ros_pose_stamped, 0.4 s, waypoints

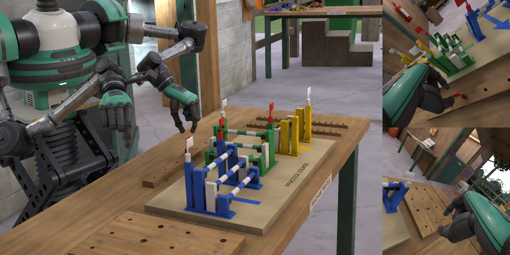R 570 -157 972, 35 -24 -91, 74 -52 42, 12, tips 15 28 124, 15 66 125, 6 43 74, -10 40 66, -21 39 60. L 455 158 897, 6 1 -100, -93 -35 -6, 7, tips 15 -31 125, 15 -63 125, 6 -43 74, -10 -40 66, -21 -39 59. Base. Camera 1465 -858 1345, -67 68 -30, 73 68 -6
right_pose: {position: {x: 0.5701, y: -0.1572, z: 0.9721}, orientation: {x: 0.866, y: 0.451, z: 0.102, w: 0.192}}
right_gripper: {position: 0.0121}
right_thumb: {thumb_x: 0.0147, thumb_y: 0.0278, thumb_z: 0.1244}
right_index: {index_x: 0.0152, index_y: 0.0662, index_z: 0.1251}
right_middle: {middle_x: 0.0064, middle_y: 0.0434, middle_z: 0.0741}
right_ring: {ring_x: -0.0099, ring_y: 0.0400, ring_z: 0.0656}
right_little: {little_x: -0.0215, little_y: 0.0392, little_z: 0.0598}
left_pose: {position: {x: 0.4548, y: 0.1579, z: 0.8967}, orientation: {x: -0.822, y: 0.569, z: -0.023, w: 0.023}}
left_gripper: {position: 0.0075}
left_thumb: {thumb_x: 0.0152, thumb_y: -0.0307, thumb_z: 0.1245}
left_index: {index_x: 0.0154, index_y: -0.0633, index_z: 0.1255}
left_middle: {middle_x: 0.0058, middle_y: -0.0431, middle_z: 0.0741}
left_ring: {ring_x: -0.0099, ring_y: -0.0403, ring_z: 0.0657}
left_little: {little_x: -0.0213, little_y: -0.0387, little_z: 0.0591}
base: {forward: 0.0000, left: 0.0000, turn_left: 0.000}

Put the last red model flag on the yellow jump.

right_pose: {position: {x: 0.5701, y: -0.1573, z: 0.9719}, orientation: {x: 0.866, y: 0.451, z: 0.101, w: 0.192}}
right_gripper: {position: 0.0116}
right_thumb: {thumb_x: 0.0148, thumb_y: 0.0278, thumb_z: 0.1244}
right_index: {index_x: 0.0151, index_y: 0.0659, index_z: 0.1250}
right_middle: {middle_x: 0.0064, middle_y: 0.0435, middle_z: 0.0743}
right_ring: {ring_x: -0.0099, ring_y: 0.0400, ring_z: 0.0651}
right_little: {little_x: -0.0213, little_y: 0.0392, little_z: 0.0598}
left_pose: {position: {x: 0.4551, y: 0.1557, z: 0.8775}, orientation: {x: -0.831, y: 0.555, z: -0.027, w: 0.021}}
left_gripper: {position: 0.0073}
left_thumb: {thumb_x: 0.0152, thumb_y: -0.0306, thumb_z: 0.1245}
left_index: {index_x: 0.0153, index_y: -0.0632, index_z: 0.1254}
left_middle: {middle_x: 0.0057, middle_y: -0.0432, middle_z: 0.0743}
left_ring: {ring_x: -0.0099, ring_y: -0.0403, ring_z: 0.0658}
left_little: {little_x: -0.0210, little_y: -0.0387, little_z: 0.0592}
